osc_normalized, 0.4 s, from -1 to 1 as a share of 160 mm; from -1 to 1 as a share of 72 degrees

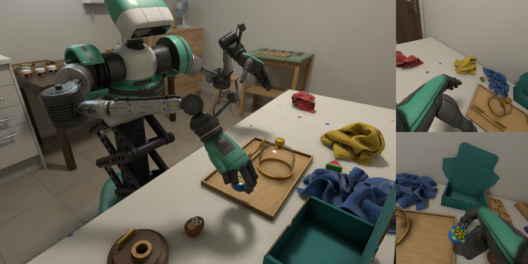R 738 -123 80, 9 29 -95, 97 -24 2, 38, tips 15 18 125, 24 70 125, 6 71 125, -10 42 56, -22 42 51. L 522 256 207, 52 -57 -64, -62 -76 18, 96, tips 15 12 123, 21 -106 124, 4 -106 125, -13 -107 122, -28 -104 102. Base. Camera 1000 -543 469, -62 63 -46, 71 70 0

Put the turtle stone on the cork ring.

[-0.088, -0.560, 0.072, -0.007, 0.004, -0.177, 0.52, 0.000, 0.000, 0.000, 0.000, 0.000, 0.000, 0.000, 0.000, 0.000, 0.000, 0.000, 0.000, 0.000, 0.000, 0.000, 0.000, 0.000, 0.000, 0.000, 0.000, 0.000, -1.00, 0.000, 0.000, 0.000, 0.000, 0.000, 0.000, 0.000, 0.000, 0.000, 0.000, 0.000, 0.000, 0.000, 0.000, 0.000, 0.000, 0.000, 0.000]
